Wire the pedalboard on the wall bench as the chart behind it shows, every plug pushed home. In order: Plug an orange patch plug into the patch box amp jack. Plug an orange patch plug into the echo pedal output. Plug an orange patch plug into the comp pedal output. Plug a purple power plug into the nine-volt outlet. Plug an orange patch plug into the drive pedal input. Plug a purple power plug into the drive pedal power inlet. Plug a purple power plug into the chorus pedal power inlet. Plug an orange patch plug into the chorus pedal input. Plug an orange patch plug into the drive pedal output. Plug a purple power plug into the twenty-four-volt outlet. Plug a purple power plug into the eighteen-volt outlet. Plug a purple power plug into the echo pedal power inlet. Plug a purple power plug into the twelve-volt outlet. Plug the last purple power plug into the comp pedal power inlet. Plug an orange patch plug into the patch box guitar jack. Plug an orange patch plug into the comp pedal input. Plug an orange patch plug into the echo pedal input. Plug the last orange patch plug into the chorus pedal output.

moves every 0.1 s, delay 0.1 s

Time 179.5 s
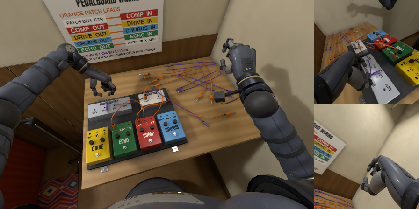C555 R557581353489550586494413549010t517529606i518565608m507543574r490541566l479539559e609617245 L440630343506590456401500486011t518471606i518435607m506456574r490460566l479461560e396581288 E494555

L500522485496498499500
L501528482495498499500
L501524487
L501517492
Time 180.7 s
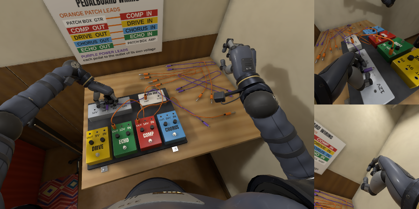C555 R557581353489550586494413549010t517529606i518565608m507543574r490541566l479539559e609617245 L441643336508588452401500484006t518468606i518437608m506456574r490460566l479461560e394589283 E494555

Li500505500
hold
Lt500499500i501505500
Lt499498500i500505500
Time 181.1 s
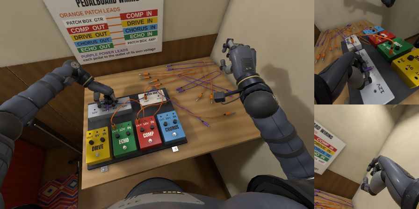C555 R557581353489550586494413549010t517529606i518565608m507543574r490541566l479539559e609617245 L440643336508588452401501484002t518466606i518441608m506456574r490460566l479461560e394589283 E494555

Lt499499500i500502500
Lt499499499i500502499m500500499r500500499l500500499
Lt500496498i501504498m500500497r500500497l500500497
hold
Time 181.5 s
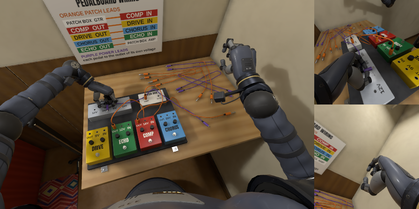C555 R557581353489550586494413549010t517529606i518565608m507543574r490541566l479539559e609617245 L440643336508588452401501484001t518466606i519443607m506456574r490460566l479461559e394589283 E494555

Lm500500497r500500497
Lt500496499m500500497r500500497l501499498
Lm500500497l501499498
Lm500500497r500500497l501499498
Li501504499m500500497r500500497l500500498
hold
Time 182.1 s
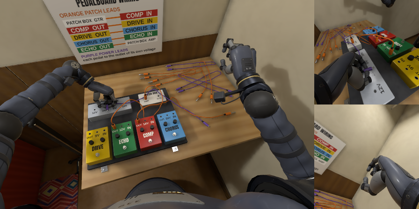C555 R557581353489550586494413549010t517529606i518565608m507543574r490541566l479539559e609617245 L440643336508588452401500484000t518465605i519444607m506456568r490460561l479460555e394589283 E494555

Lt500493497i501506497m500500497r500499497l500500498
L500500499t501487494i502512493m500499498r499499499
L499495499499501500500t502481489i503518488m500499498r499499499l500499499
L499485501t502481489r499499499l500499499
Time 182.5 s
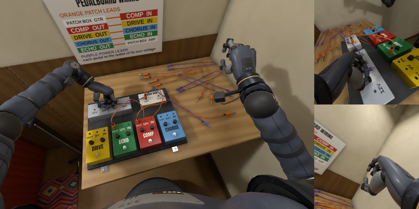C555 R557581353489550586494413549010t517529606i518565608m507543574r490541566l479539559e609617245 L440643335508587452401500484000t518464605i519444607m506456565r490459558l479460553e394588283 E494555

L499475505499500500500t502484492i503515491m500499498r500499498l500499498
L499470506t501489495i502511494m500499498r500499498e497484506
L500472506t501491496i502509495r500499498
L500483504t501491495
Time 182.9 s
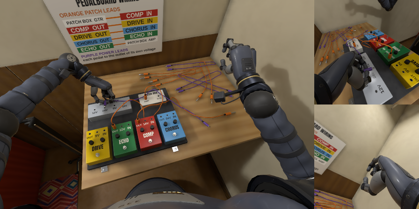C555 R557581353489550586494413549010t517529606i518565608m507543574r490541566l479539559e609617245 L440632337508587451401500484000t517464606i521444608m506455563r490458556l478458551e393583285 E494555

Li499509494r500499499
hold
hold
hold
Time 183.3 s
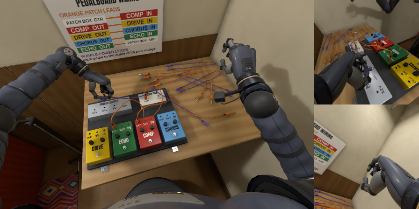C555 R557581353489550586494413549010t517529606i518565608m507543574r490541566l479539559e609617245 L440629338508587451401500484000t517464606i519445608m506454562r490457555l478458551e393582285 E494555

hold
L502486500504501501500
L504471500507502501500
L505458499511503501500
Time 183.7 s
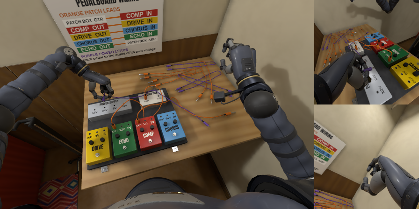C555 R557581353489550586494413549010t517529606i518565608m507543574r490541566l479539559e609617245 L440627338507588453401500485000t517464606i519445608m506454562r490457555l478458551e392582285 E494555

L506453498513504501500
L506459499515505501500
L505472499517505500500e487487492
L504486499518505500500
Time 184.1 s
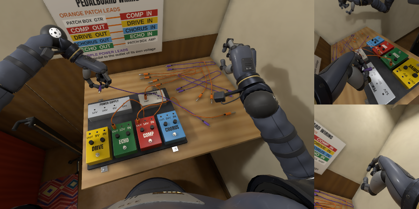C555 R557581353489550586494413549010t517529606i518565608m507543574r490541566l479539559e609617245 L443608339503596474400500492000t517464606i519445608m506454562r490457555l478458551e385574281 E494555

L502496499517505500500t502490494i502510494
L502499499517505499500t502491495i502509495
L502500499518505499500
L502500498518505499500
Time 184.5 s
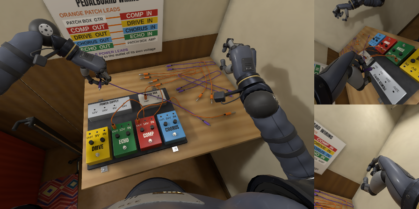C555 R557581353489550586494413549010t517529606i518565608m507543574r490541566l479539559e609617245 L444606339501600497400501499000t518464606i519445608m506454562r490457555l478458551e381574277 E494555

L502500498517505498500
L502499499517506498500
L501500499518506498500
L501500499518505497500
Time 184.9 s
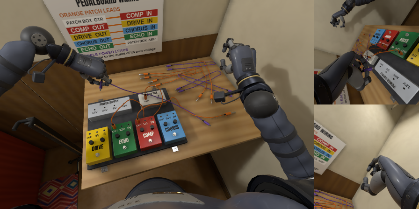C555 R557581353489550586494413549010t517529606i518565608m507543574r490541566l479539559e609617245 L445605340505596527400502509000t518464606i520445608m506454562r490457555l478458551e376576268 E494555

L502500498517505497500
L502500499517505497500e490501481
L502500499517505496500
L501500499517505496500
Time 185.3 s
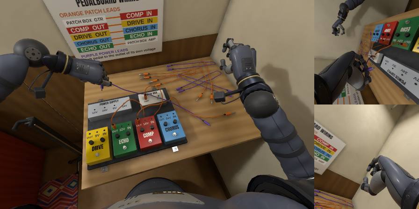C555 R557581353489550586494413549010t517529606i518565608m507543574r490541566l479539559e609617245 L446605340510587548401503516000t518464606i520445608m506454562r490457555l478458551e373577262 E494555

L501500499518506495500
L502500499518506495500
L502501499517505495500
L501501499516505494500
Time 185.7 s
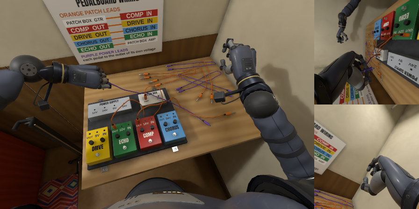C555 R557581353489550586494413549010t517529606i518565608m507543574r490541566l479539559e609617245 L447605341520571568403504525000t518464606i520445608m506454562r490457555l478458551e370580253 E494555

L501504499516505494500
L502516499517505494500
L502530499516505494500
L500543500512504495500t502489495i501510494
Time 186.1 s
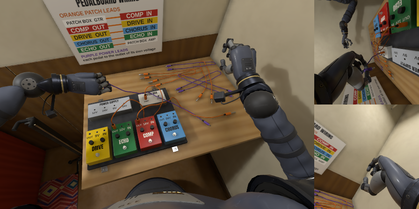C555 R557581353489550586494413549010t517529606i518565608m507543574r490541566l479539559e609617245 L448607341531550581406505533000t518464606i520445608m506454562r490457555l478458551e369585245 E494555

L499550501508503497500t502490495i501509494e515533488
L500543500506502498500
L500531500504501499500
L500516499
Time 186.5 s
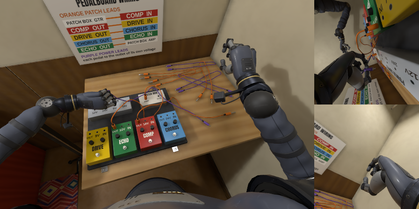C555 R557581353489550586494413549010t517529606i518565608m507543574r490541566l479539559e609617245 L448627341538535586408505539000t518465607i523445608m506454562r490457555l478458551e377601239 E494555

hold
hold
hold
hold
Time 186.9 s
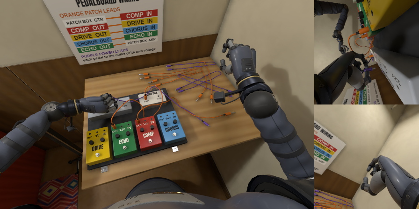C555 R557581353489550586494413549010t517529606i518565608m507543574r490541566l479539559e609617245 L448629341538535586408505539000t518465607i523445608m506454562r490457555l478458551e377602239 E494555

hold
hold
L505506502
L509512503
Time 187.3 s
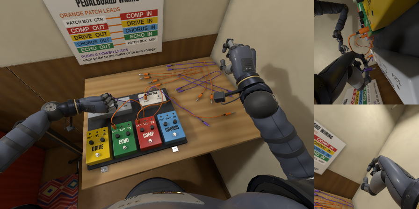C555 R557581353489550586494413549010t517529606i518565608m507543574r490541566l479539559e609617245 L449630341538535586408505539000t518465607i523445608m506454562r490457555l478458551e377602239 E494555

L506512502t504490494
L502508500
L500505499
L500504499
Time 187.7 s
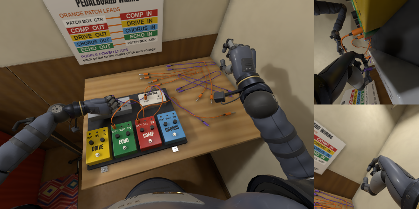C555 R557581353489550586494413549010t517529606i518565608m507543574r490541566l479539559e609617245 L451634341538535586408505539000t519465606i523445608m506454562r490457555l478458551e379605240 E494555

L499503499
L498502498
L497502498t502489494i498511493
L496502498t503487493i499513492
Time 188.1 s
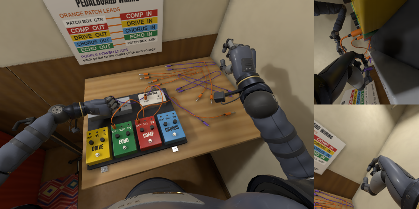C555 R557581353489550586494413549010t517529606i518565608m507543574r490541566l479539559e609617245 L450635341538535586408505539000t519465606i523444608m506454562r490457555l478458551e379605239 E494555

L495503499t503485491i499515490
L495502501t504487492i498513491
Lt504484491i502512492
L500501500t503483490i503513491
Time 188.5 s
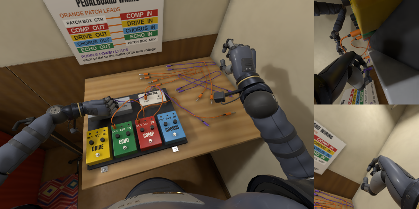C555 R557581353489550586494413549010t517529606i518565608m507543574r490541566l479539559e609617245 L448635341538535586408505539000t520465606i519445608m506454562r490457555l478458551e380605239 E494555

Lt503481489i504515490
Lt503479487i504517488
hold
hold
L501503500
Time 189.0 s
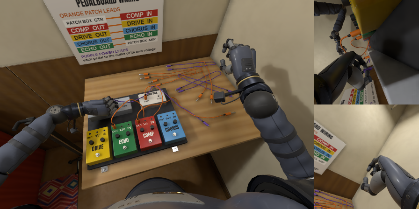C555 R557581353489550586494413549010t517529606i518565608m507543574r490541566l479539559e609617245 L448636341538535586408505539000t519464606i519445608m506454562r490457555l478458551e380605239 E494555

L500505500
L500507500
L499508500e500501500
L499509500
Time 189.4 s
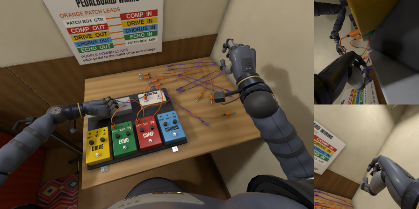C555 R557581353489550586494413549010t517529606i518565608m507543574r490541566l479539559e609617245 L448636342538534586408505539000t519464606i519445608m506454562r490457555l478458551e380606239 E494555

L499510500
L499510500
hold
hold
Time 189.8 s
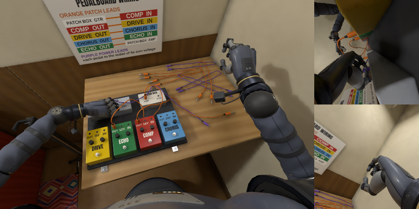C555 R557581353489550586494413549010t517529606i518565608m507543574r490541566l479539559e609617246 L448638342538534586408505539000t518463606i519444608m506454562r490457555l478458551e380606239 E494555

L498499501t502490494i502510494
L498494501t501500500i500501500
L499493501t500501500i500499500
Lt499503500i500497500
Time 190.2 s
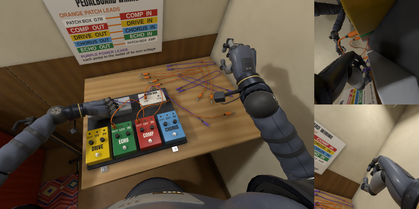C555 R557581353489550586494413549010t517529606i518565608m507543574r490541566l479539559e609617245 L448637341538536585408505539000t519464606i518444609m506454562r490457555l478458551e379605238 E494555

Lt499504501i500497499
L499499499t499508501i499491499m500501503r500501502l500501501
L496498493t498515500i498483499m500502507r500502506l501502505
L494495486t497517505i497480502m500502507r500501505l500501504
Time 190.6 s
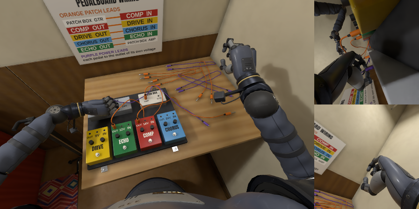C555 R557581353489550586494413549010t517529606i518565608m507543574r490541566l479539559e609617246 L448635341538535586408505539007t518468607i518439608m506455563r490457556l478459551e379605239 E494555

L493488482496500502500t498511502m500501507r500503504l501502504
L493480483492500504500t499507502m500500505r500501505l500501504
L495475489488500506500m500500504l501501504e479462506
L498474494485501506500l500499503e483464514
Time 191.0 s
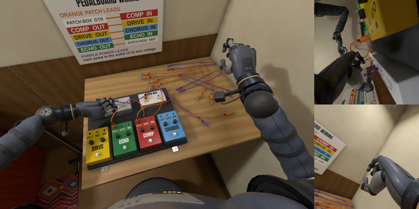C555 R557581353489550586494413549010t517529606i518565608m507543574r490541566l479539559e609617246 L445630335536541584408504538031t516484610i515420610m506457572r490461562l479461556e373597235 E494555

L499475497484501507500r500500502l500500502
L499478498484500507500r500500501l500500501
L499479499485499507500
L500479498485500506500
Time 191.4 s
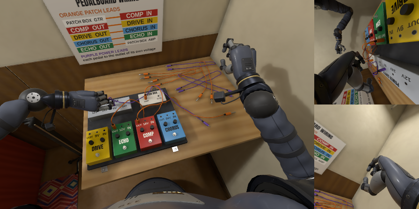C555 R557581353489550586494413549010t517529606i518565608m507543574r490541566l479539559e609617245 L444620332530565570407503537033t516486610i515420610m506457574r490460566l478461560e368583243 E494555

L500480499485500506500
L500481500484500507500
L500480500484500507500
L500481500485500507500
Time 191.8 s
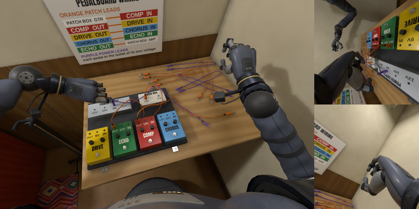C555 R557581353489550586494413549010t517529606i518565608m507543574r490541566l479539559e609617245 L444611331523582553407503537033t516486610i515420610m506457574r490460566l478461560e370579253 E494555

L500484500488500506500
L500488500491500504500
hold
hold
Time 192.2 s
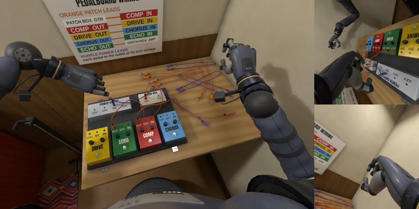C555 R557581353489550586494413549010t517529606i518565608m507543574r490541566l479539559e609617245 L443606330517591539407502536033t516486610i515420610m506457574r490460566l478461560e372577260 E494555

L500500500
hold
hold
L500501500500499501500
L500503501499497501500
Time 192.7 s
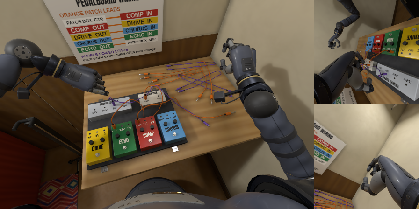C555 R557581353489550586494413549010t517529606i518565608m507543574r490541566l479539559e609617245 L443606330517591538407502536033t516486610i515420610m506457574r490460566l478461560e372577260 E494555

L499506503498493501500
L498510505498490502500e501506498
L496513506498487503500e503512497
L496515507498483502500e503514495
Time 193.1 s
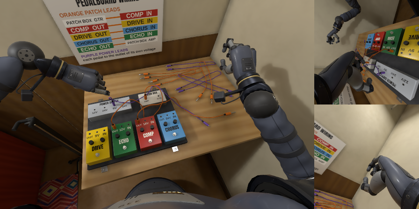C555 R557581353489550586494413549010t517529606i518565608m507543574r490541566l479539559e609617245 L442608332511592538404500527033t516486610i515420610m506457574r490460566l478461560e372579260 E494555

L495516508498479502500e503515494
L494517509498476501500e504518492
L494517510498474500500e505520491
L492516511499472498500e505520489
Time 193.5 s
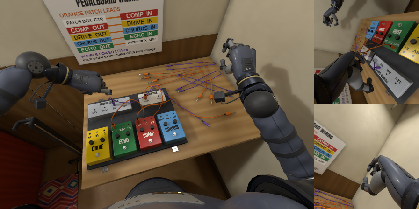C555 R557581353489550586494413549010t517529606i518565608m507543574r490541566l479539559e609617245 L440616335497594535400498497033t516486610i515420610m506457574r490460566l478461560e374586257 E494555

L491514512501470496500e505520487
L489513511502469494500e505521484
L488511510504468493500e506522482
L486508510505468491500e507521481
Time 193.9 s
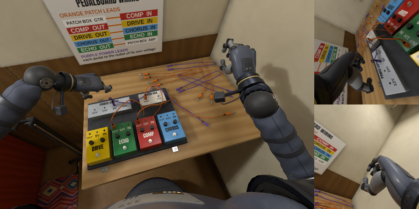C555 R557581353489550586494413549010t517529606i518565608m507543574r490541566l479539559e609617245 L434623340487594531414506449033t516486610i515420610m506457574r490460566l479461560e377597250 E494555

L485505509507469489500e507520479
L483503507508470488500e507519478
L482500505509472487500e507517477
L481497503510474487500e507515477
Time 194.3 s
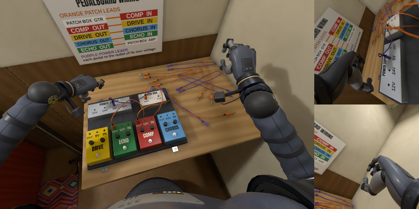C555 R557581353489550586494413549010t517529606i518565608m507543574r490541566l479539559e609617245 L428625344488593534444522420033t516486610i515420610m506457574r490460566l479461560e379603243 E494555

L481496501511476488500e507514477
L481495499511479488500e507512478
L482493498510483489500e506510479
L484493497510485491500e506508482
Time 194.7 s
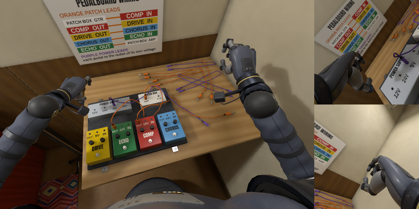C555 R557581353489550586494413549010t517529606i518565608m507543574r490541566l479539559e609617245 L420623345492589545481543412033t516486610i515420610m506457574r490460566l479461560e382609233 E494555

L486494496509487492500e505507484
L489494496508491493500e504505486
L491495497506493495500e504504489
L494497497504495497500e503502493
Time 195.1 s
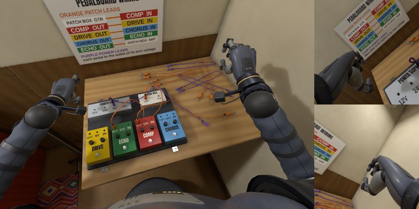C555 R557581353489550586494413549010t517529606i518565608m507543574r490541566l479539559e609617245 L413619343493582556505557418033t516486610i515420610m506457574r490460566l479461560e384612225 E494555

L497498498
L499499499501499500500
hold
hold
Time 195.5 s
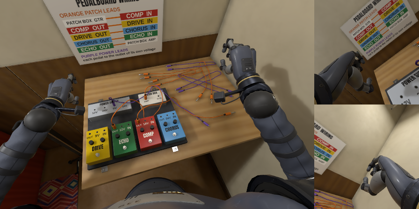C555 R557581353489550586494413549010t517529606i518565608m507543574r490541566l479539559e609617245 L412619343493581558509559420033t516486610i515420610m506457574r490460566l479461560e385613223 E494555

hold
L501490498503500500500
L502479496507500500500
L503469493510500501500
